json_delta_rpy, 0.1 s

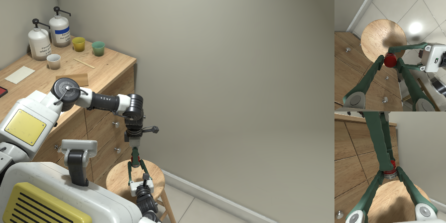R 711 150 615, 72 69 0, 69 -72 0, 38. L 717 156 654, 0 0 -100, -82 -57 0, 40. Camera -377 -593 2068, 67 36 -65, 50 -87 3

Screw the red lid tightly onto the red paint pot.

{"right": {"grip": 0.23}, "left": {"grip": 0.42}}
